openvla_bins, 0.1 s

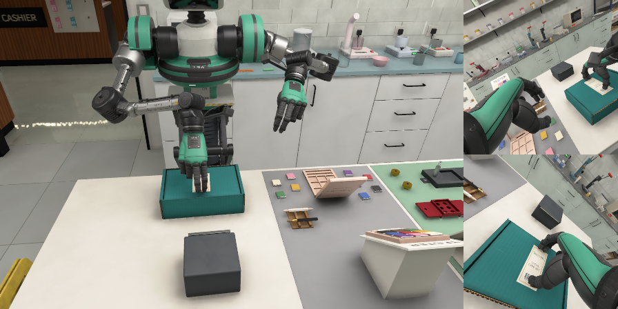R -88 71 889, -1 82 57, 9 57 -82, 63, tips 15 8 124, 24 86 125, 6 86 125, -10 40 66, -22 39 59. L 134 -85 901, -28 91 30, 2 -30 95, 41, tips 15 -19 124, 23 -75 125, 6 -75 125, -10 -41 66, -21 -39 59. Base. Camera 1485, 0 -84 -54

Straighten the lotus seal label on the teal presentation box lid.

128 129 129 128 128 128 167 128 128 128 128 128 128 128 128 128 128 128 128 128 128 128 128 128 128 128 128 128 109 128 128 128 128 128 128 128 128 128 128 128 128 128 128 128 128 128 128
